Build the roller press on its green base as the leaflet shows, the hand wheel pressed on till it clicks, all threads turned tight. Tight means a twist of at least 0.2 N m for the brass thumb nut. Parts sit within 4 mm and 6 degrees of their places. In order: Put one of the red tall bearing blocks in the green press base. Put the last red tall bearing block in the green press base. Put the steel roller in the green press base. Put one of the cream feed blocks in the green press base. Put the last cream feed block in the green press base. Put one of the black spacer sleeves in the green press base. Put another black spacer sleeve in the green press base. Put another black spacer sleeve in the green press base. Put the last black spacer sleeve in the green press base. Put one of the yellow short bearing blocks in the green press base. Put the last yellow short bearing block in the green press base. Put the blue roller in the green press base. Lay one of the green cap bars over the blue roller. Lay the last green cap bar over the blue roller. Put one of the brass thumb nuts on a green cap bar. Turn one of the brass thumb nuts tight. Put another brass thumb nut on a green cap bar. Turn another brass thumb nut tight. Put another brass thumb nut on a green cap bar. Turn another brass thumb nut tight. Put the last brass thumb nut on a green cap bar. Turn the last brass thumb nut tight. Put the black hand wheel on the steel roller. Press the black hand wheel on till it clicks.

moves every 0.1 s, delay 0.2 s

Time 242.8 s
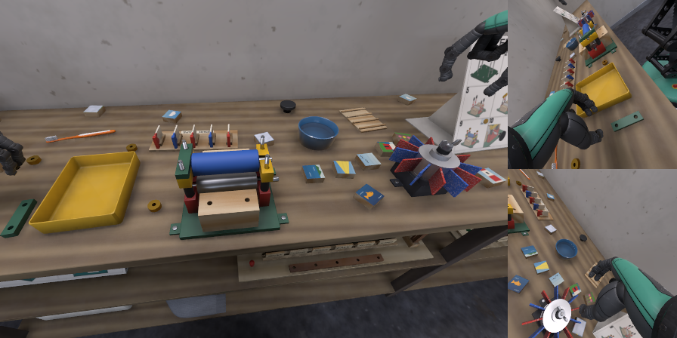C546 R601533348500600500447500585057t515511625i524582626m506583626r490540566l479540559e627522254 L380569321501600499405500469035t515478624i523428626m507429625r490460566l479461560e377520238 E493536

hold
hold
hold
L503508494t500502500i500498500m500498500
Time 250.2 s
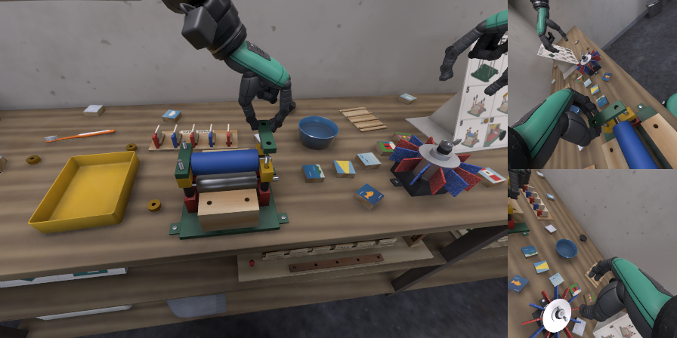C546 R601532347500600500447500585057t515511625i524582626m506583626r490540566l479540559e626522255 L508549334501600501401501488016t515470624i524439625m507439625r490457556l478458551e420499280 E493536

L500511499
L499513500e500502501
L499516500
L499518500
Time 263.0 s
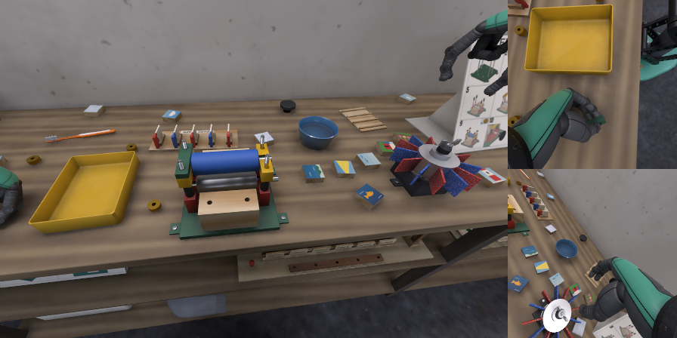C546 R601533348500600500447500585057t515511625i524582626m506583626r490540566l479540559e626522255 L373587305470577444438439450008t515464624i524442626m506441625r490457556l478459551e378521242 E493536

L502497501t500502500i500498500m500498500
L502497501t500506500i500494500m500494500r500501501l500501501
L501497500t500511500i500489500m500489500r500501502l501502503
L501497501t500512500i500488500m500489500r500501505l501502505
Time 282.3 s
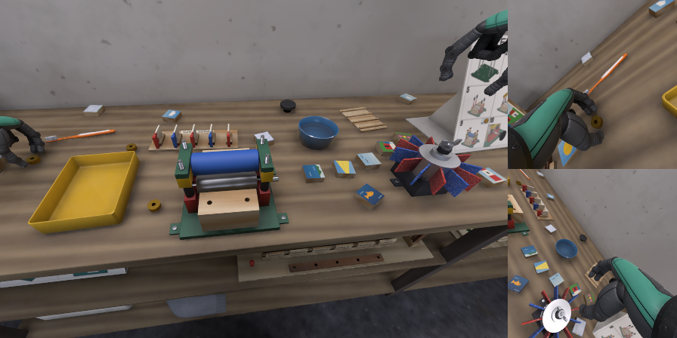C546 R601532348500600500447500585057t515511625i524582626m506583626r490540566l479540559e626522255 L361587351500600500512500401041t515481624i524425625m506425625r490460566l479461560e379524246 E493536

hold
Lt500497500i500502500m500503500
L499499500t500495500i500505500m500505500e501495500
Lm500505500e501495500
Lt500496500i500505500m500505500
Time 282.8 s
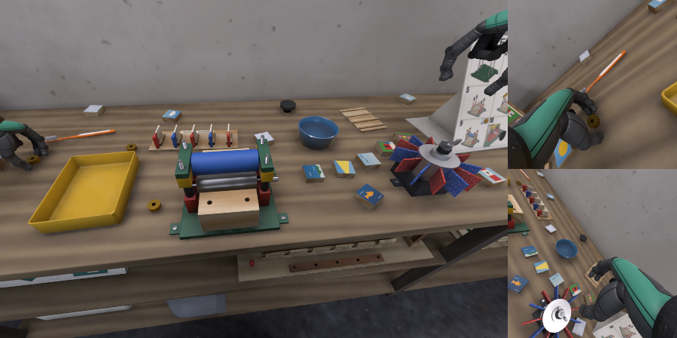C546 R601532348500600500447500585057t515511625i524582626m506583626r490540566l479540559e626522255 L361589351500600500512500401038t515480624i524426625m506427625r490460566l479461560e379525247 E493536

Lt500496500i500505500m500505500
L500499499i500505500m500505500
Lt500496500i500505500m500505500
Lt500496500i500505500m500505500
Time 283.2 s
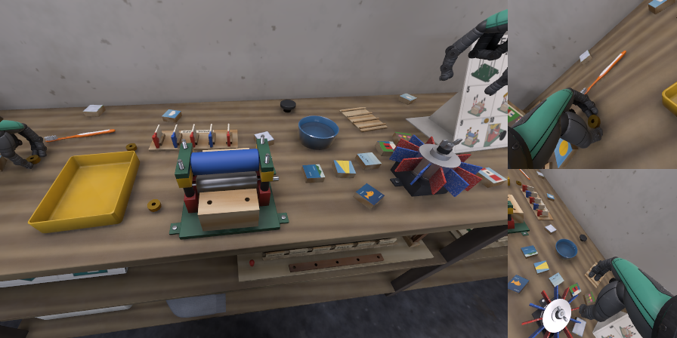C546 R602532347500600500447500585057t515511625i524582626m506583626r490540566l479540559e626522255 L361588351500600500512500401026t515474624i524433625m506433625r490460566l479461560e380523247 E493536

Lt500501500i500505500m500500499
Li500505500m500500499
Lt500495499i500501500m500503499
Lt501487497i499502498m500507498r500500498l500500498
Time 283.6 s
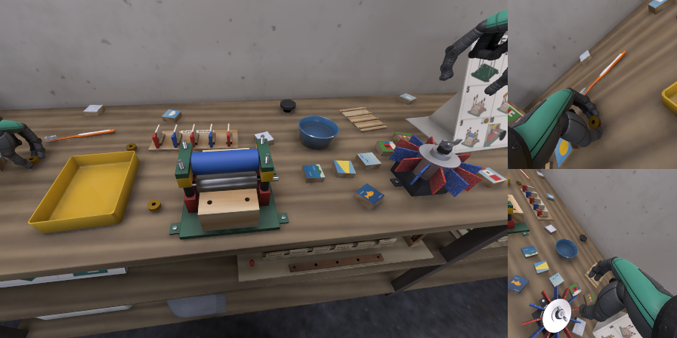C546 R601532347500600500447500585057t515511625i524582626m506583626r490540566l479540559e626522255 L361588351500600500512500401022t515474625i524438626m506436626r490460566l479461560e379523247 E493536

Lr500500497
Lt501487497i499504498m500507498l501500497
Li499505499r500500497
L500498500r500500497l501500497
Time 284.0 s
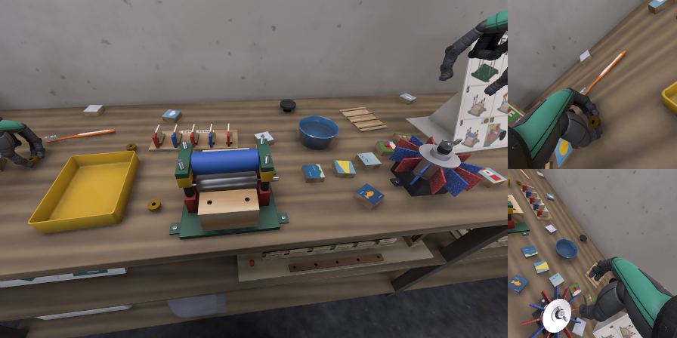C546 R601532347500600500447500585057t515511625i524582626m506583626r490540566l479540559e626522255 L361588351500600500512500401020t516472624i523439625m507436625r490460564l479461558e379523247 E493536

L500491500m499508497r500500497
L501482500r500500497l500500498
L507472499r500500497l500500498
L515467497500499500500
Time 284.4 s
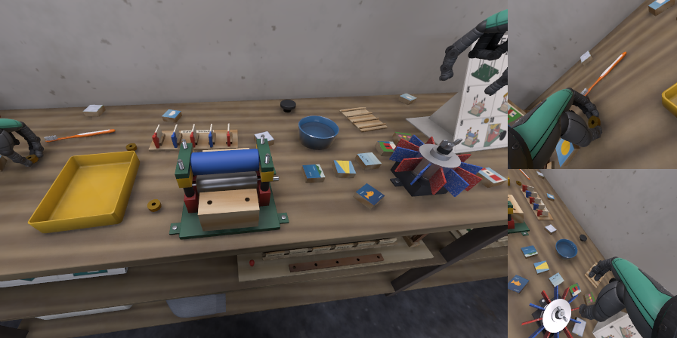C546 R602532347500600500447500585057t515511625i524582626m506583626r490540566l479540559e626522255 L361586351500600500512500401019t516472624i523439625m506437626r491460561l479461555e379523247 E493536

L529463494500498500500r499499498l500499498
L541463491500497500500t500487497m500508497
L548463490500496500500t500485496i500505498m500509496
L550464490500496500500t501484495i499506498m500510496r500499499l500499499
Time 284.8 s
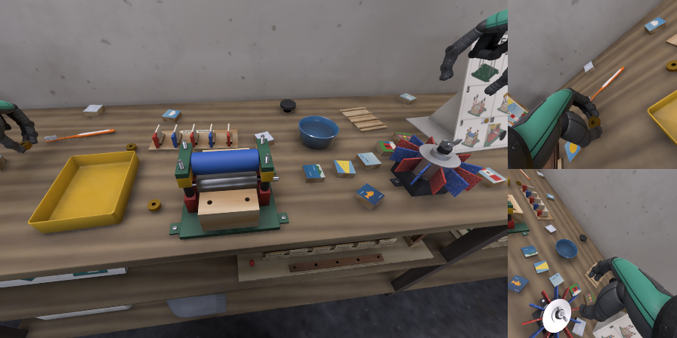C546 R602532347500600500447500585057t515511625i524582626m506583626r490540566l479540559e626522255 L370573350500600500514500401019t516472624i523440625m506437626r490460558l479460553e378520243 E493536

L553467489500496500500t501483495e501488496
L555470489500496500500r500499499l500499499e502486498
L557475488500496500500r500499499
L558481488499496500500
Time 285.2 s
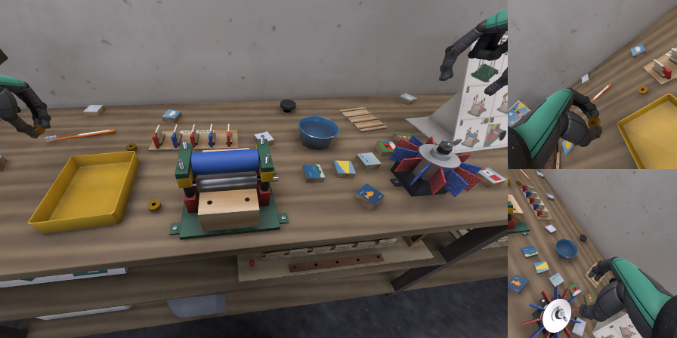C546 R601532348500600500447500585057t515511625i524582626m506583626r490540566l479540559e626523255 L391559345500600501520501402018t515471624i523440625m507437625r490459557l478459552e377516238 E493536

L560486488499496500500
L561488488500496499500e510483516
L562490488500496499500e513480519
L561490488500496499500e516479522
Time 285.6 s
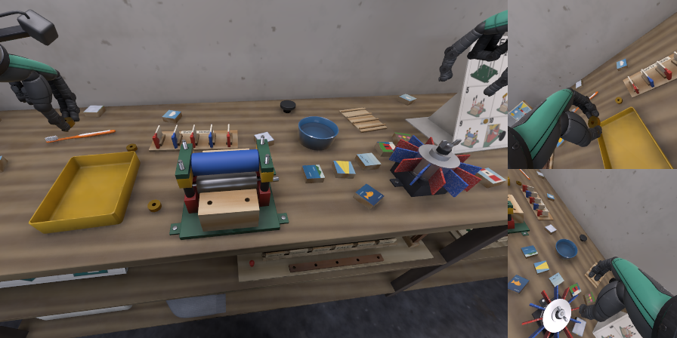C546 R601533348500600500447500585057t515511625i524582626m506583626r490540566l479540559e626523255 L412552341499600500525500403018t515471624i523440625m507437626r490458556l478458551e379511241 E493536

L561491488500496500500m499511495r500499500e519479525
L561490488500496500500e524476527
L562491487500496499500e528476528
L561491487500496499500e532476528
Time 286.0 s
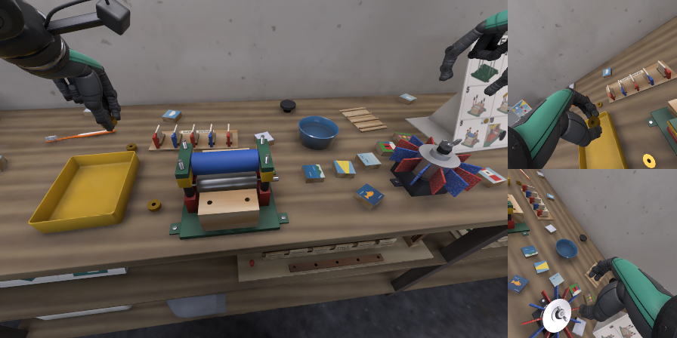C546 R601532348500600500447500585057t515511625i524582626m506583626r490540566l479540559e626523255 L440548335500600501531501405018t515471624i523440625m506437625r490458556l478458551e385503250 E493536

L557493488499496499500e534478526
L550494490499497500500
L533504493500498500500
L515511497
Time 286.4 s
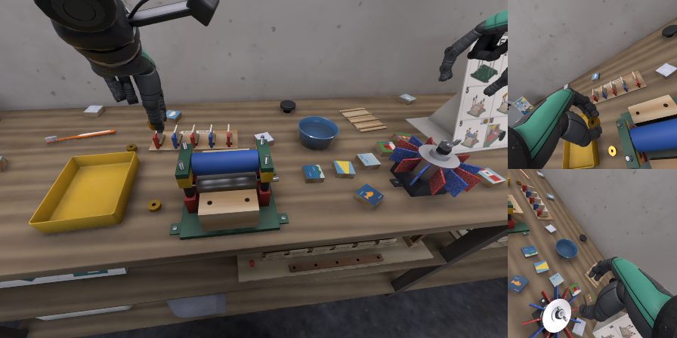C546 R601533348500600500447500585057t515511625i524582626m506583626r490540566l479540559e626522255 L464545330500600500537500407018t515471624i523440625m506437625r490457556l478458551e398493261 E493536

L502512499
Lt500489497i500502499m500508496
hold
hold
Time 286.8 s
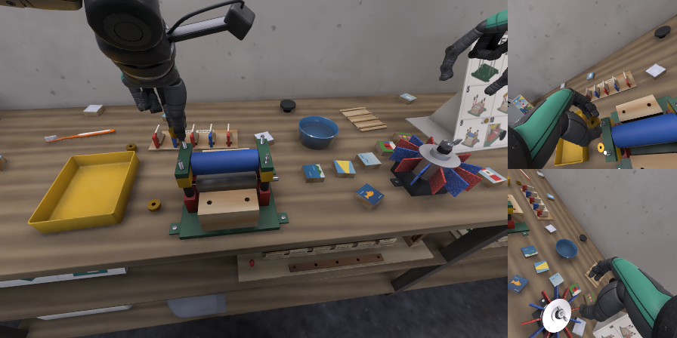C546 R602532347500600500447500585057t515511625i524582626m506583626r490540566l479540559e626522255 L470548328500600500538500408018t515471624i523440625m506437625r490457556l478458551e404491266 E493536

L503503502499501503500m500509497
L505507503499501505500
L505508503500500505500
L503507502
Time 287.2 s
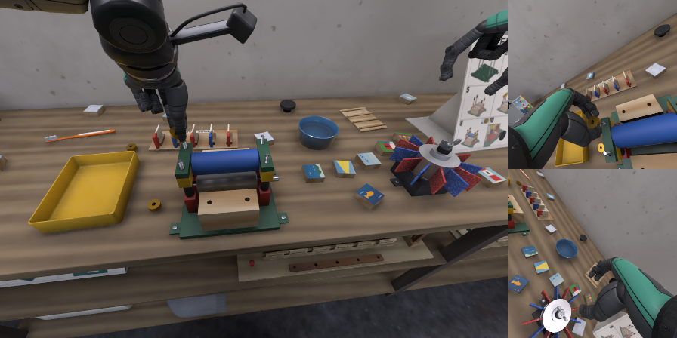C546 R602532348500600500447500585057t515511625i524582626m506583626r490540566l479540559e626522255 L470548329499600500538500407018t515471624i524440624m506437625r490457556l478458551e405491266 E493536

L501507501500500501500
L500506500
hold
hold
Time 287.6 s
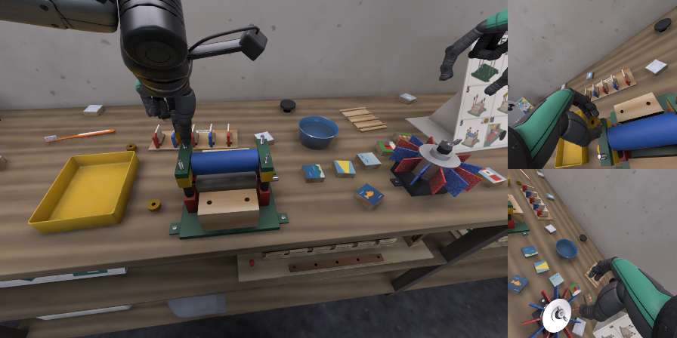C546 R601532348500600500447500585057t515511625i524582626m506583626r490540566l479540559e626522255 L471552330494600499537502407018t515471624i524440624m506437625r490457556l478458551e408491269 E493536

hold
L500502500
L500505500
L500506499
L500505500
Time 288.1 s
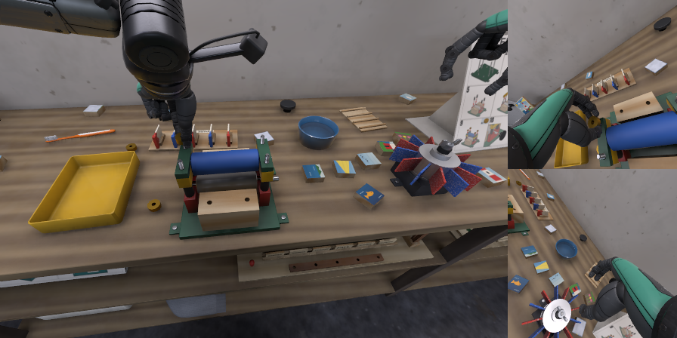C546 R601532348500600500447500585057t515511625i524582626m506583626r490540566l479540559e626522255 L471553330494600499537502407018t515471624i524440624m506437625r490457556l478458551e408492269 E493536

L500502500
hold
Lt500487496m500510495
hold
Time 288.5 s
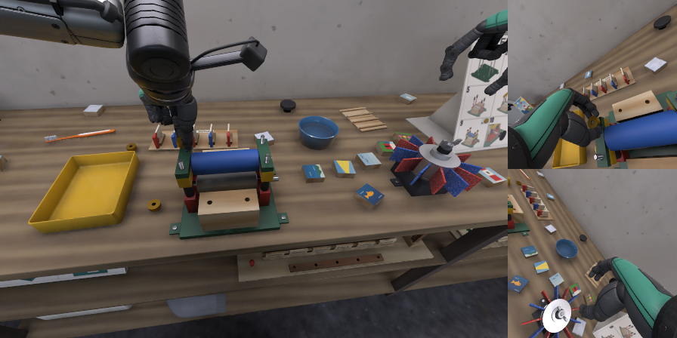C546 R601532348500600500447500585057t515511625i524582626m506583626r490540566l479540559e626522255 L471555330494600499537502407018t515471624i524440624m506437625r490457556l478458551e408492270 E493536

Lt500490498i500502500m500508497
Lt500497499i500501500m500503499
Lt500501500i500499500m499500500
Lt500501500i500498500m500499500
Lt500502500i500498500m500498500
Lt500502500i500497500m500497500
Lt500506500i500493500m500493500r500501501l500501501
Lt500507500i500490500m500491500r500501504l500501504
Li500491501l500501503
Lm500497500r500501507l501501505
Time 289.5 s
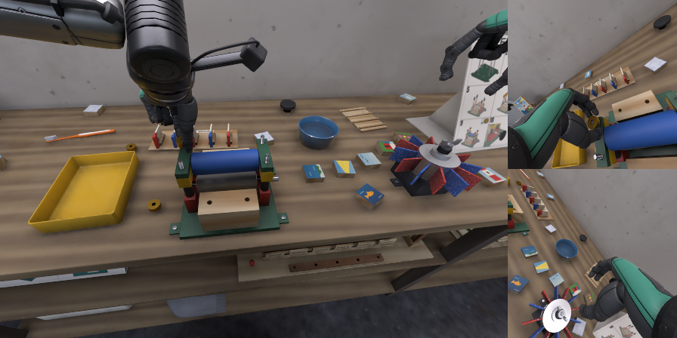C546 R601532348500600500447500585057t515511625i524582626m506583626r490540566l479540559e626522255 L471555330494600499537502407027t515475624i524435625m506432625r490458556l478459551e408492270 E493536

Lt500501500l501501504
Li500499500r500501505l501501504
Ll500500502
L497498503500500497500
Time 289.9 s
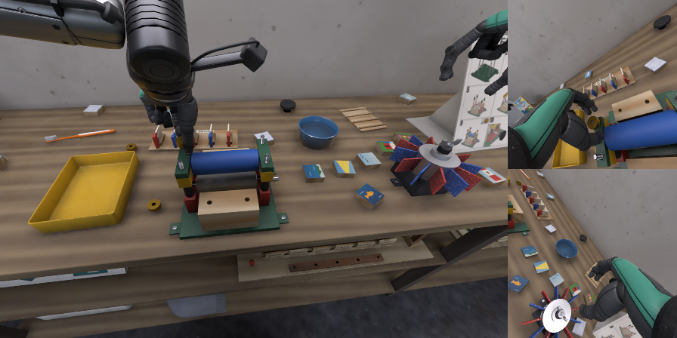C546 R601532348500600500447500585057t515511625i524582626m506583626r490540566l479540559e626522255 L471555330494600499537502407040t515481624i524427626m506425625r490459563l479460557e408492270 E493536

L493497506501500494500l500500501e490502493
L487497507501500495500
L482498506
L483499512t499497500
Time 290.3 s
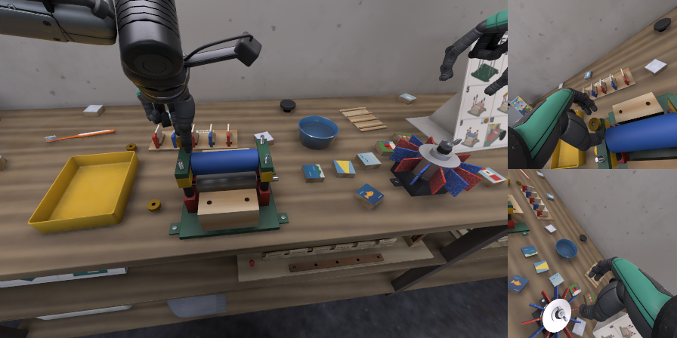C546 R601532348500600500447500585057t515511625i524582626m506583626r490540566l479540559e626522255 L470554331498600500537501407041t515481624i524426625m506425625r490460566l479461559e406493269 E493536

L488500518500500500500t499494500
L498501521t500490500
L509501520t504488500
L518500511t508490500
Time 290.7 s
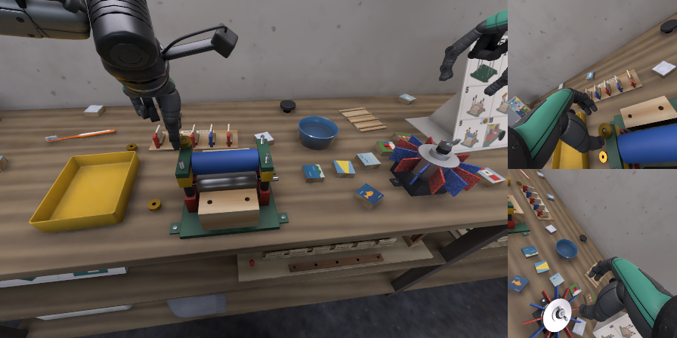C545 R601532348500600500447500585057t515511625i524582626m506583626r490540566l479540559e626523255 L465554335500600500537500407048t511489625i524426625m506425625r490460566l479461560e402495267 E493536

L522500501t509495500
L519500489t505499500e510494504
L511499482t501502500e503493498
L499499481t498505500e494496493
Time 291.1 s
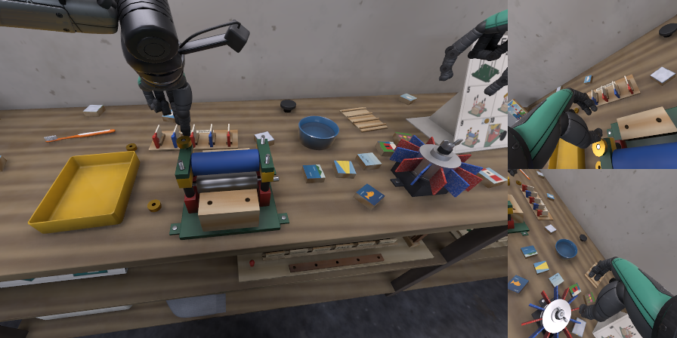C546 R601533347500600500447500585057t515511625i524582626m506583626r490540566l479540559e626522254 L470554340500600500537500407035t516476624i524426625m506425625r490460566l479461560e407495271 E493536

L490499485e488500490
L483500492t497504500e485501488
L480500498t495503500
L481500508t493499500
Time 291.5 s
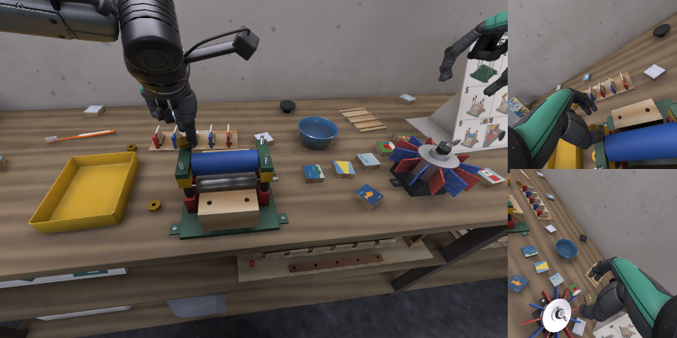C546 R601533348500600500447500585057t515511625i524582626m506583626r490540566l479540559e626523255 L471554333500600500537500407038t519479624i524426625m506425625r490460566l479461560e406493269 E493536

L486501517t494494499
L497501522t496490499
L509501521t501488499
L518500512t505490500
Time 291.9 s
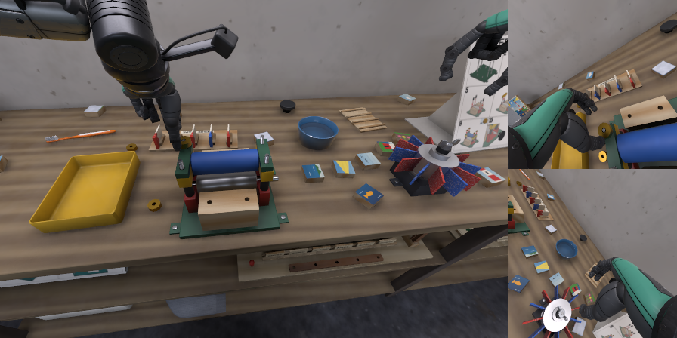C545 R601532348500600500447500585057t515511625i524582626m506583626r490540566l479540559e626523255 L465554334500600500537500407049t513490625i524426625m506425625r490460566l479461560e402495267 E493536

L522500501t508494500
L518500489t508500501
L511499482e502494498
L499499481t501504501e494495492
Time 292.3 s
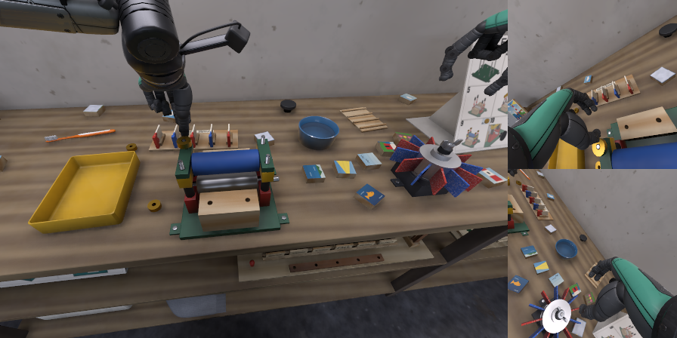C546 R601533348500600500447500585057t515511625i524582626m506583626r490540566l479540559e626522254 L470554340500600500537500407034t512474623i524426625m506425625r490460566l479461560e408495271 E493536

L490500485t499505501e488498489
L483500492t498505500
L480500499t495504500
L481500509t493500499
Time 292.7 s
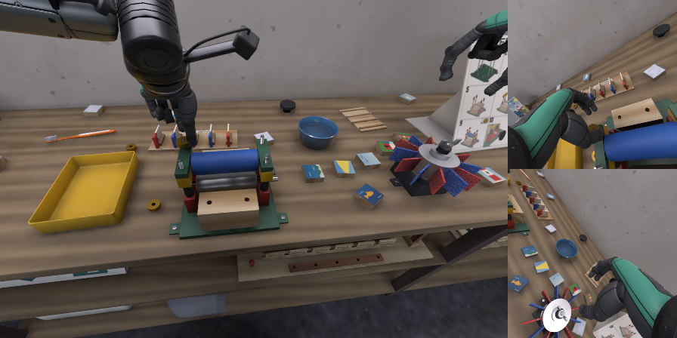C546 R601532347500600500447500585057t515511625i524582626m506583626r490540566l479540559e626522255 L471554333500600500537500407037t520478625i524426625m506425625r490460566l479461560e406493269 E493536

L486500517t493495499
L497501522t495490499
L508501521t501488499
L517500512t506488500
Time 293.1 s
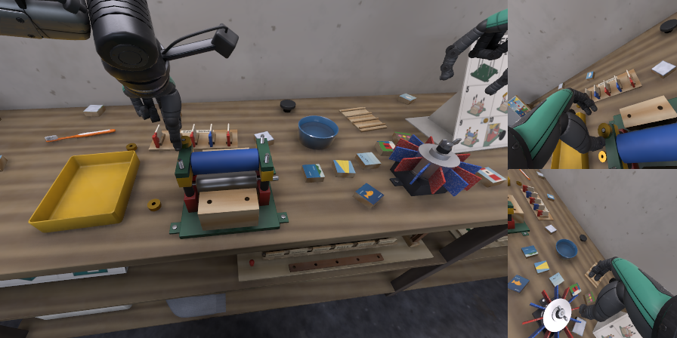C546 R602532348500600500447500585057t515511625i524582626m506583626r490540566l479540559e626522255 L465554335500600500537500407050t511490624i524426625m506425625r490460566l479461560e402495267 E493536

L522500501t509493500e515495509
L519500490t509498501e510492503
L512499482t507503501e503493498
L500499481t503505501
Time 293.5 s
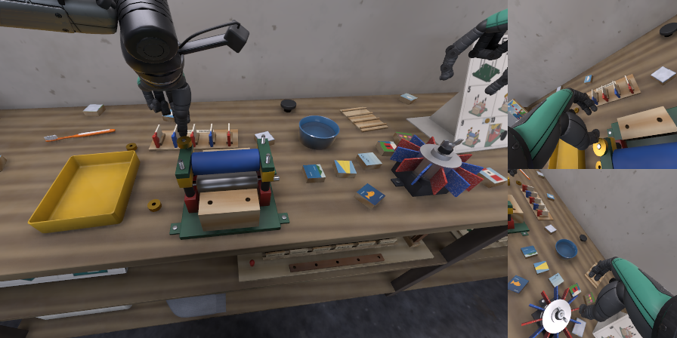C546 R602532347500600500447500585057t515511625i524582626m506583626r490540566l479540559e627522254 L468554340500600500537500407034t509475623i524426625m506425625r490460566l479461560e408495271 E493536

L490499485t500506501
L483500492t498505501
L480500499t494504500
L482501509t492500500
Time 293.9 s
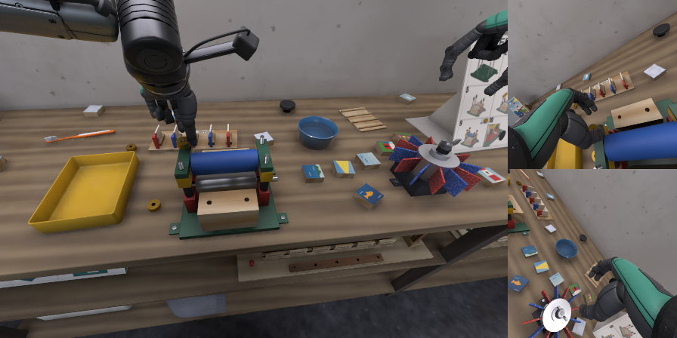C546 R601533348500600500447500585057t515511625i524582626m506583626r490540566l479540559e626522255 L471554333500600500537500407037t521477624i524426625m506425625r490460566l479461560e406493269 E493536

L487501518t492495499
L497501522t495490499
L508500522t500487499
L519500515t506487500
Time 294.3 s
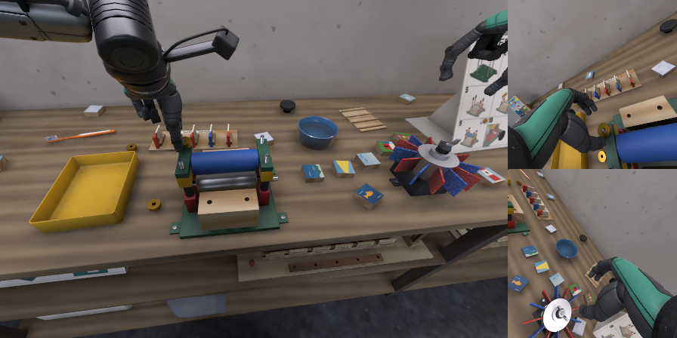C545 R601532348500600500447500585057t515511625i524582626m506583626r490540566l479540559e626523255 L465555335500600500537500407050t512491625i524426625m506425625r490460566l479461560e402495268 E493536

L526500504t509492500e519495512
L522500490t508498501e512493505
L512498480t503503501e502493497
L497499478t501505501
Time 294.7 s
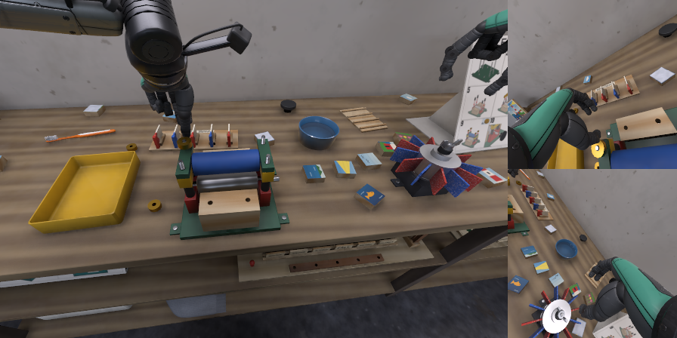C546 R601533348500600500447500585057t515511625i524582626m506583626r490540566l479540559e626522254 L470555340500600500537500407036t512476624i524426625m506425625r490460566l479461560e408495271 E493536

L486500483
L485500489
L490500492
L500499492t497499499
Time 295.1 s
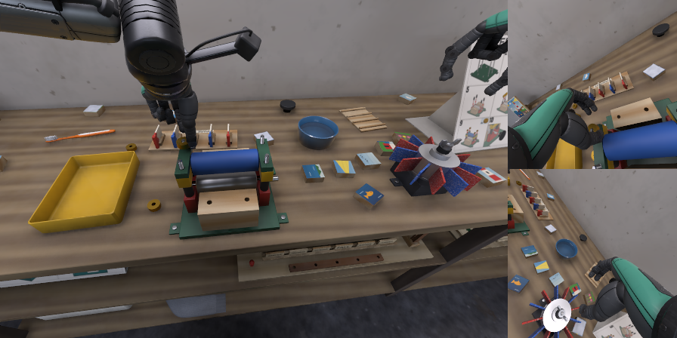C546 R602532348500600500447500585057t515511625i524582626m506583626r490540566l479540559e626522255 L471555333500600500537500407040t516481625i524426625m506425625r490460566l479461560e406493269 E493536

L508499491t498498499
L509499493
Lt501500500
Lt501500500
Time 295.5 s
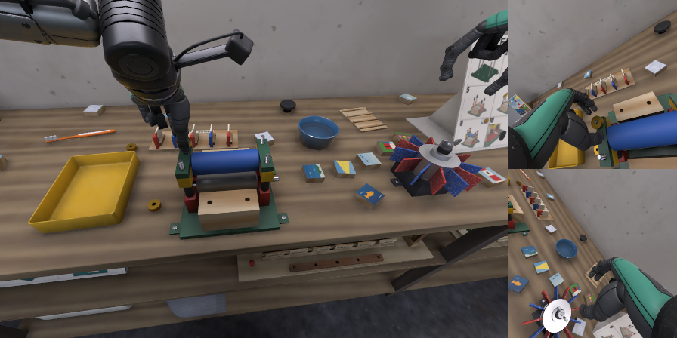C546 R602532348500600500447500585057t515511625i524582626m506583626r490540566l479540559e626522255 L470554329500600500537500407040t515481624i524426625m506425625r490460566l479461560e405493268 E493536

hold
hold
hold
L498500506
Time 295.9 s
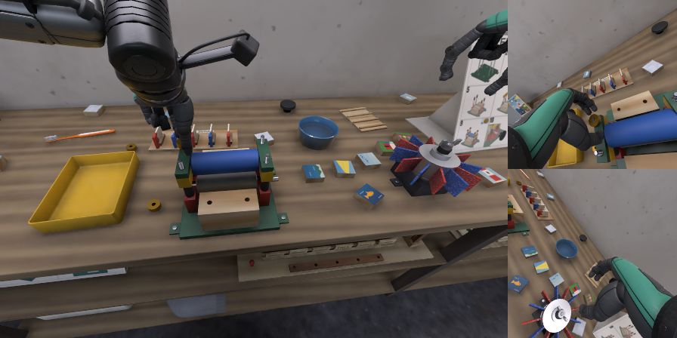C546 R601532348500600500447500585057t515511625i524582626m506583626r490540566l479540559e626522255 L471554328500600500537500407040t515480624i524426625m506425625r490460566l479461560e405493268 E493536

L495501511
L488501511
L482500508
L482500512t499498500e492502494
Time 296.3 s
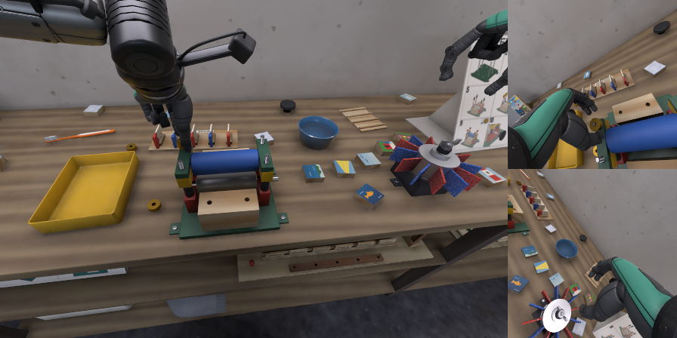C546 R601532348500600500447500585057t515511625i524582626m506583626r490540566l479540559e626522255 L470555331500600500537500407040t515481624i524426625m506425625r490460566l479461560e405494268 E493536

L488500518t499494500
L499500521t500490500
L509500520t504488500
L518500511t507489500
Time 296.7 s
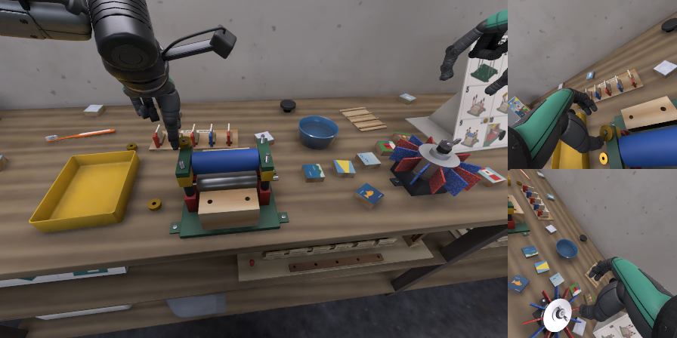C546 R602532347500600500447500585057t515511625i524582626m506583626r490540566l479540559e627523255 L464555336500600500537500407047t510488624i524426625m506425625r490460566l479461560e403495267 E493536

L522500500t509495500
L518499489t504499500
L511499482t501503500
L500499481t499505500e494494492
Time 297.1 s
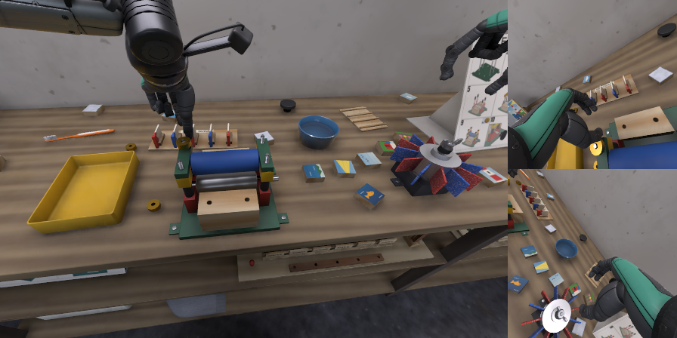C546 R601532347500600500447500585057t515511625i524582626m506583626r490540566l479540559e626522254 L470555339499600500537500407035t516475624i524426625m506425625r490460566l479461560e407495271 E493536

L490500485t498504500
L483500492t497503500
L480500498t495502500
L481500508t493499500
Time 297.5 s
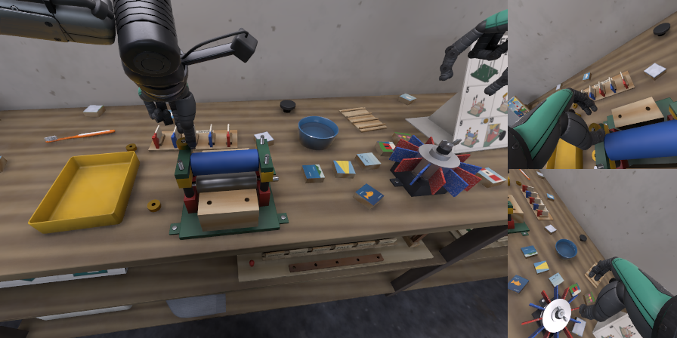C546 R601532348500600500447500585057t515511625i524582626m506583626r490540566l479540559e626522255 L471555333500600500537500407039t519479624i524426625m506425625r490460566l479461560e406493269 E493536

L486500518t493495500
L497500522t496491499
L508500520t502488499
L517500512t506489499
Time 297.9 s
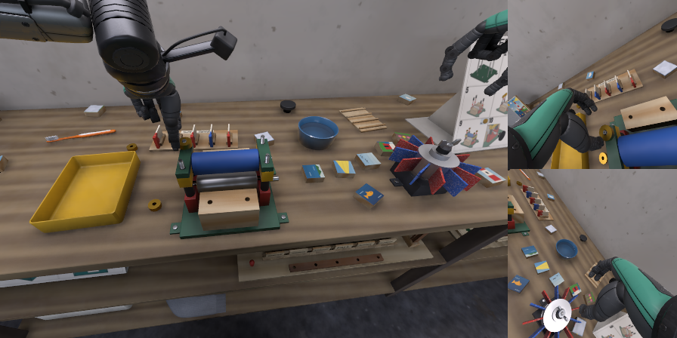C545 R602532348500600500447500585057t515511625i524582626m506583626r490540566l479540559e627523255 L464555336500600500537500407048t509488625i524426625m506425625r490460566l479461560e403495267 E493536

L521499503t509494500
L518494501t508499501e513494506
L509488500t505501501e508492501
L502486480t501504501e495492491
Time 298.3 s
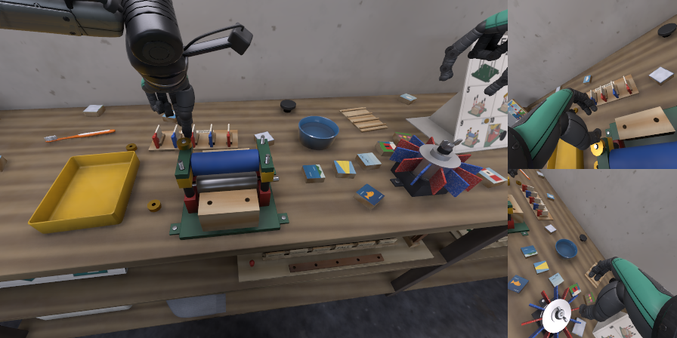C546 R601533348500600500447500585057t515511625i524582626m506583626r490540566l479540559e626522255 L470555340499600500537500407035t514476623i524426625m506425625r490460566l479461560e407495271 E493536

L498489459t499504500e485491482
L497503464t498504500
L499514484
L501514498
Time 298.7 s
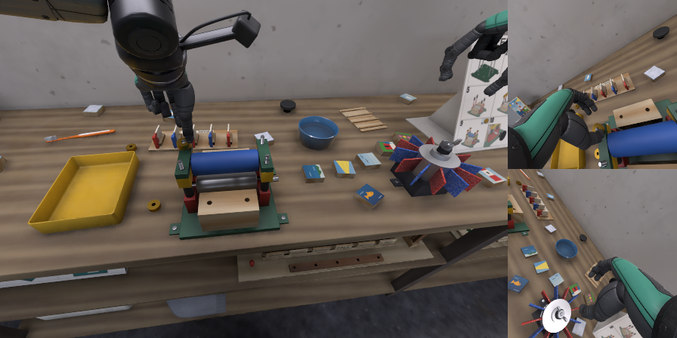C546 R601533348500600500447500585057t515511625i524582626m506583626r490540566l479540559e626522255 L472551332500600500537500407038t516479624i524426625m506425625r490460566l479461560e407492268 E493536

L500506501
hold
hold
hold
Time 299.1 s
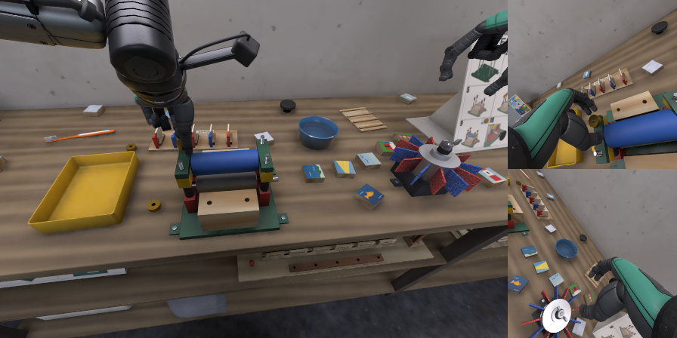C546 R601533348500600500447500585057t515511625i524582626m506583626r490540566l479540559e626522254 L471555328500600500537500407040t515481624i524426625m506425625r490460566l479461560e405493268 E493536

L500500500
L499501504
L497501509
L491501511
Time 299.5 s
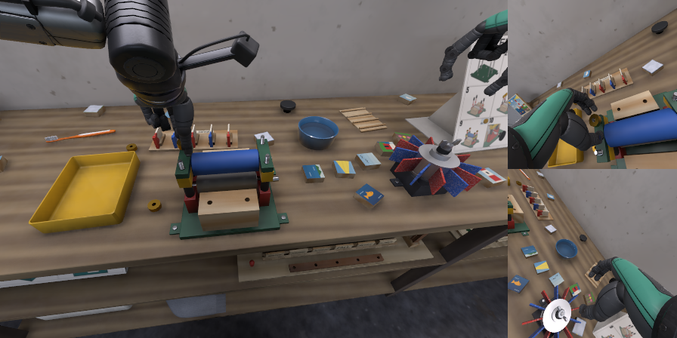C546 R601532348500600500447500585057t515511625i524582626m506583626r490540566l479540559e626522255 L471555329500600500537500407040t515481624i524426625m506425625r490460566l479461560e405493268 E493536

L485500508
L482500509
L485500515t500496500
L493500520t500493500e503502504
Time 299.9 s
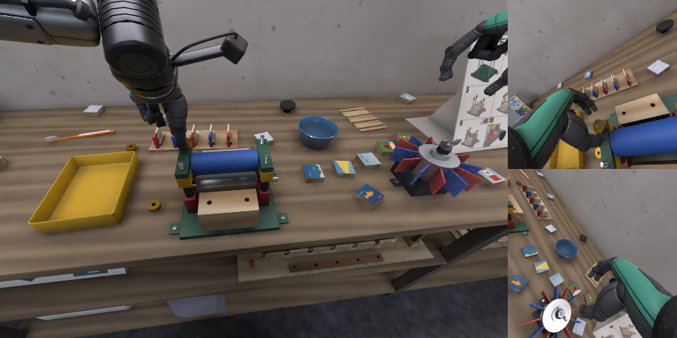C546 R601533348500600500447500585057t515511625i524582626m506583626r490540566l479540559e626522255 L468555332500600500537500407044t515484624i524426625m506425625r490460566l479461560e403494268 E493536

L504500521t503489500e511497508
L509496519t506488500
L506491514t509491500
L507487493t506498500
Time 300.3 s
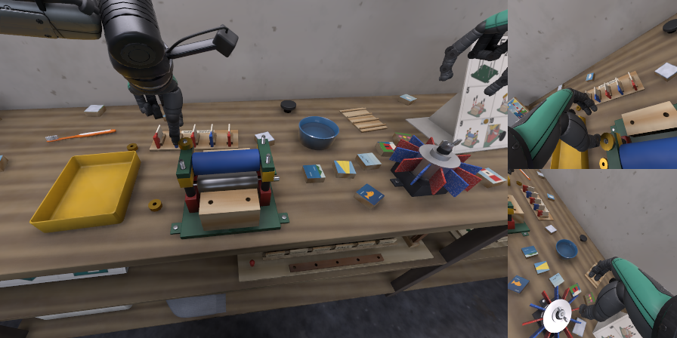C546 R602532348500600500447500585057t515511625i524582626m506583626r490540566l479540559e627523255 L465555339500600500537500407040t509481624i524426625m506425625r490460566l479461560e404495268 E493536

L515486463t501503500
L517489455501496500500t499504500
L511495472500489500500t498504500e510488499
L504499492500480500500e518489506
